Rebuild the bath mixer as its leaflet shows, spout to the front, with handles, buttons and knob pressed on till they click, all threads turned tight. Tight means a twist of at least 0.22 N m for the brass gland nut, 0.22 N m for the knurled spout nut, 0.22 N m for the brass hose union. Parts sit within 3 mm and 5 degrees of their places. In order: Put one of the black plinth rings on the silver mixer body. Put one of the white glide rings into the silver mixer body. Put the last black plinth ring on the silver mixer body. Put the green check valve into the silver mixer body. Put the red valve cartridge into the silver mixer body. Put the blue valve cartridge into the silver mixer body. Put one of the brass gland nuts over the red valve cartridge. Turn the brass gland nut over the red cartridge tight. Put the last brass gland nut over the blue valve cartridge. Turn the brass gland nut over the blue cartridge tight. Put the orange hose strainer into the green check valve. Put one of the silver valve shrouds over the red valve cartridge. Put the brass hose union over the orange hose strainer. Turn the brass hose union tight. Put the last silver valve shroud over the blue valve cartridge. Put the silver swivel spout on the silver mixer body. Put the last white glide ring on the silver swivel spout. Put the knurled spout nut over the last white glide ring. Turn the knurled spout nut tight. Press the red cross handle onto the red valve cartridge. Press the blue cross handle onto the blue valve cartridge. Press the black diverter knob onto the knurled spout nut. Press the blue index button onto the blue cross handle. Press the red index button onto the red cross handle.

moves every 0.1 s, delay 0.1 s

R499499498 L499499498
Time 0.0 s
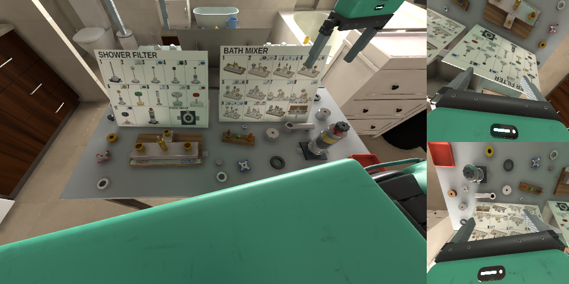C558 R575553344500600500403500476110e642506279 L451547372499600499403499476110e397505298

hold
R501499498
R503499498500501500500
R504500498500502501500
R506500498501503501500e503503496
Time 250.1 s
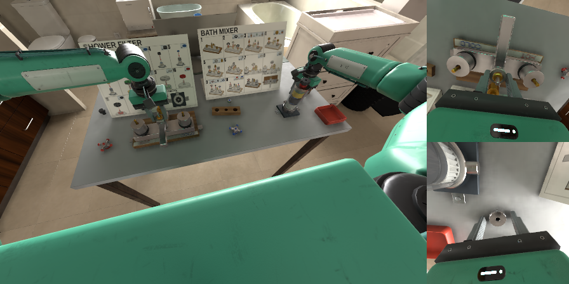C558 R610631404500600500452500588047e635558316 L447609343500600499403500477037e370538293

R499498499500500499460
R500499499500500499490
R499498499500500500490
R500499499500500500490
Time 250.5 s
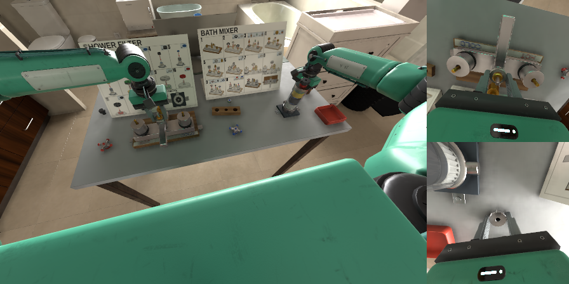C558 R610631404500600500452500588037e635558316 L447609343500600499403500477037e370538293

R499499499500500500500
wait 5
L499500499500500500511
hold
hold
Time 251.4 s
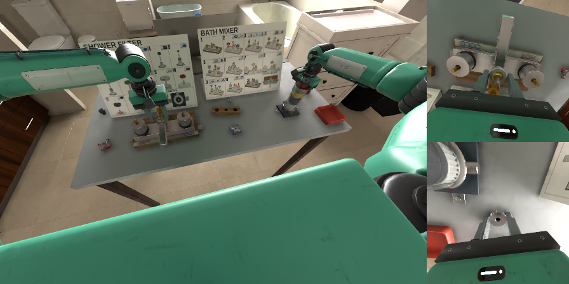C558 R610631404500600500452500588037e635558316 L447609343500600499403500477048e370538293

hold
R499497499 L500497499
R498487499 L500487499
R494475499500499500500 L499475498
R481465500500493500500 L495461497501497500500
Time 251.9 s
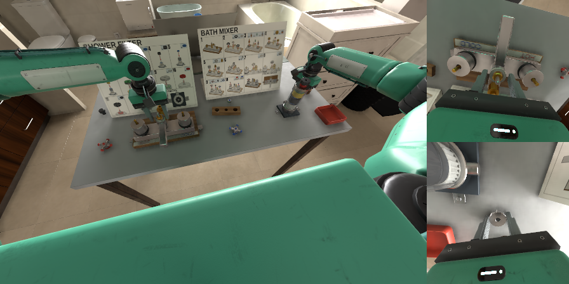C558 R609628404500600500452500588037e635557315 L447605343500600499403500477048e370536292

R467461501500486500500 L489455495501493500512
R459461503500482500500 L472465491500490500500e484484478
R457463503500482500500 L456483486500489500500e474493468
R455464502500482500500 L448498483500490500500e469503463
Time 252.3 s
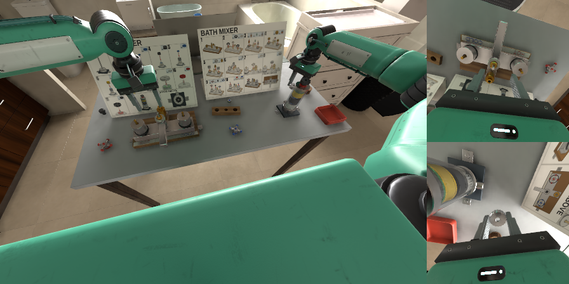C558 R598615405500600500438500578037e633554318 L442591342500600500405500468060e366530287

R454466499500482500500 L447508483500491500500
R454471494500482500500 L449516484500490500500
R452477490500482500500e483489515 L452523485499490500500
R451483485500482500500 L454528485500490500500
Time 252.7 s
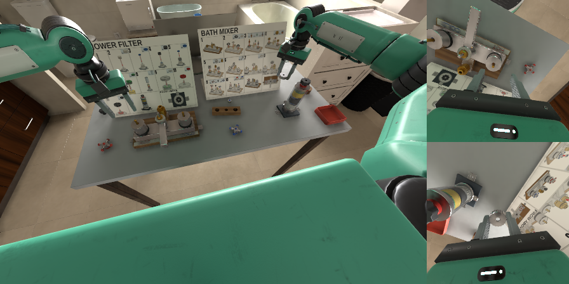C558 R579602405500600500419500559037e627550324 L421594336500600500411500455060e353534271

R450488481500482500500 L456530486500490501500
R450493477499482501500 L457532486500490501500
R451495476499482501500 L458532487500491500500
R451496475500483500500 L460533487500491500500e489514472
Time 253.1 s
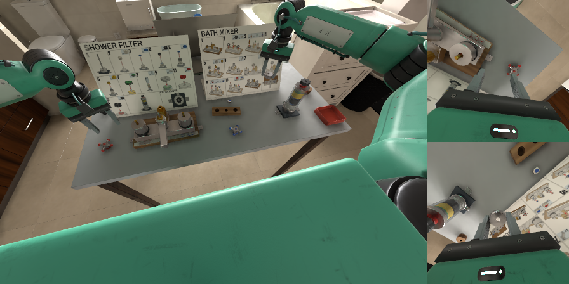C558 R558597398500600500407500536037e622547329 L402607330500600500419500442060e345542256

R450496474500483500500e480495514 L464532488500492500500e493512478
R451496475500482500500e478494514 L478525493500495501500e496509489
R451496475500482500500e475496515 L491519497e498506498
R451496475499482501500e473498516 L499511499
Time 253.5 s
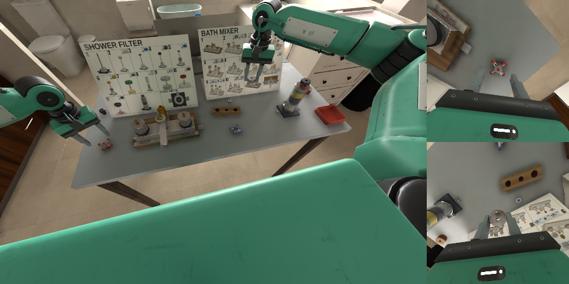C558 R538595388501600501401501510037e614545334 L388620326500600499425500433060e341547247

R452496475499483501500e471498516
R452496475500483500500e468497516 L501500499
R452496475500483500500e467497515
R451496475500482501500e465496514
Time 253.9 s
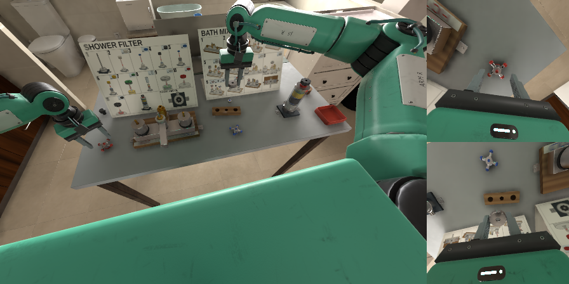C558 R516594377500600500401500484037e602544341 L387623325499600499426499433060e341548247

R451496475500482501500
R451496475500482500500
R452496475500483500500
R451496475500483500500
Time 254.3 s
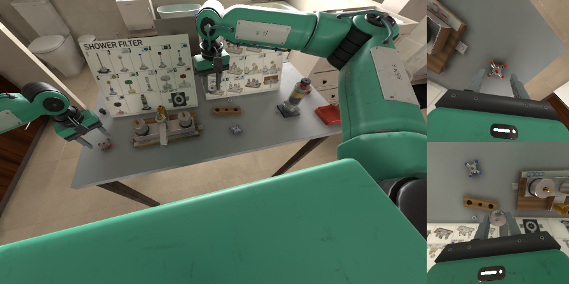C558 R496593367500600500409500459037e586542347 L387623326499600499426499433060e341548247

R452496475500483501500
R452496475500483501500
R453496475500482501500e452497503
R452496475500482500500e450495500
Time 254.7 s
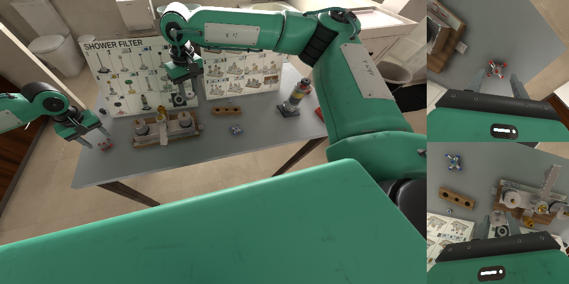C558 R475591356500600500422500437037e568541350 L387623326499600499426499433060e342548247

R452496475500482500500
R455499476500484501500
R461502479500485501500
R476510486500491501500
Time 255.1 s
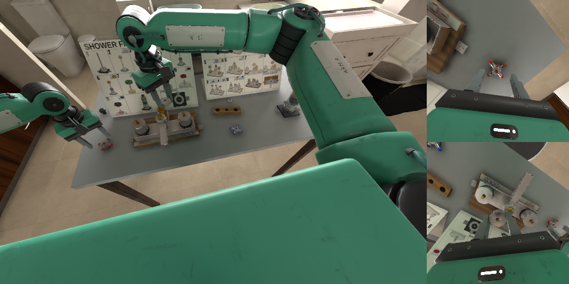C558 R452591345500600500443500418037e543540349 L387623326500600499426499433060e342548247

R491514495
R500510499
R502503499500500500500
R502499499
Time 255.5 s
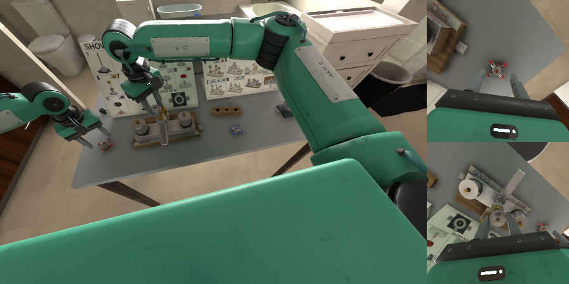C558 R447595343500600500447499415037e541543348 L387623326499600499426499433060e342548247

hold
hold
hold
R503498499 L502498499
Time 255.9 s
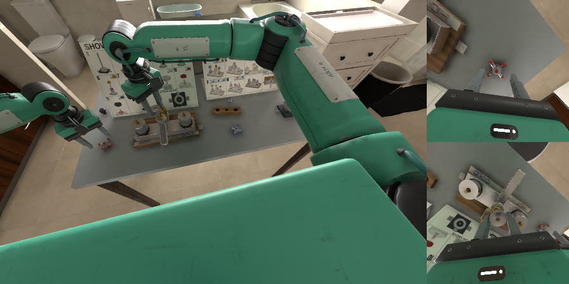C558 R447595343500600500447500415037e541543349 L387623326500600499426499433060e342548247

R503498499
hold
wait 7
R502501500
R502503500501500501500
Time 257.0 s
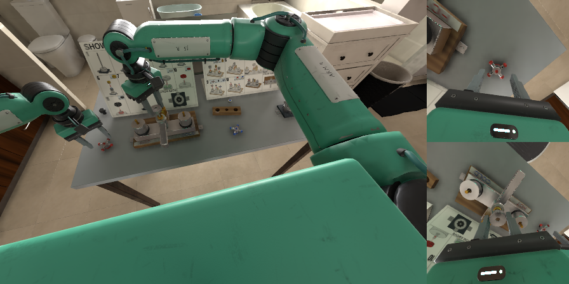C558 R448595343500600500447500415037e541543349 L387623325499600499426499433060e342548247

R502504500
R502504500
R502504500
R502504500
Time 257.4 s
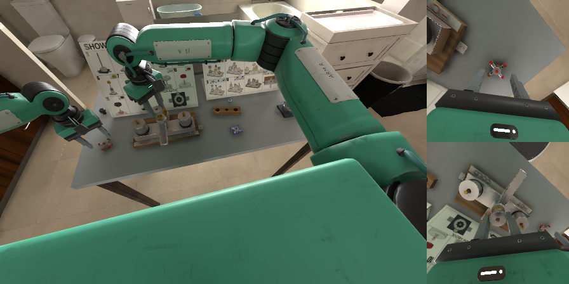C558 R448597343500600500447500415037e542544349 L387623325499600499426499433060e342548247

R501504499
R501504499
R501504499
R502504499
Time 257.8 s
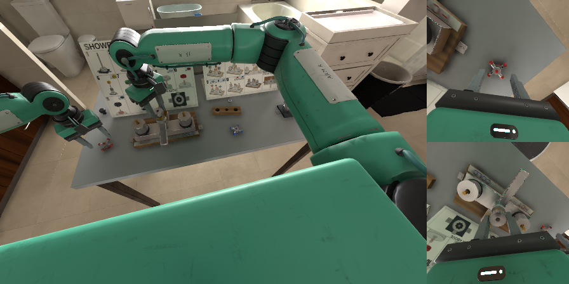C558 R448600343499600500447500415037e542545349 L387623325499600499426499433060e342548247

R502504499
R501504499
R501504500
R501504500
